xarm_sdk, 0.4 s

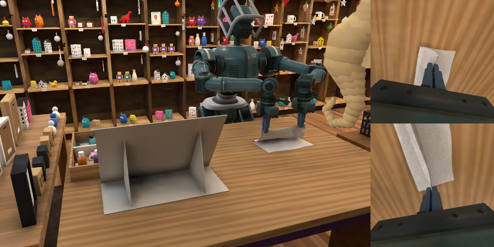R 537 -105 82, -2 -1 -100, 100 -2 -2, 2. L 531 93 82, 0 -1 -100, 100 -3 0, 2. Base. Camera 1626 -850 560, -90 30 -33, 32 95 -1
right.set_servo_cartesian([537.1, -104.9, 82.1, -179.1, 0.3, 88.7])
right.set_gripper_position(18)
left.set_servo_cartesian([531.1, 93.3, 82.5, -179.9, 0.4, 88.4])
left.set_gripper_position(18)
base.move(0.0, 0.0, 0.0)

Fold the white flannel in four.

right.set_servo_cartesian([570.4, -106.4, 49.4, -179.4, 0.3, 88.7])
right.set_gripper_position(0)
left.set_servo_cartesian([562.6, 91.8, 48.7, -180.1, 0.3, 88.5])
left.set_gripper_position(0)
base.move(0.0, -0.2, 0.0)
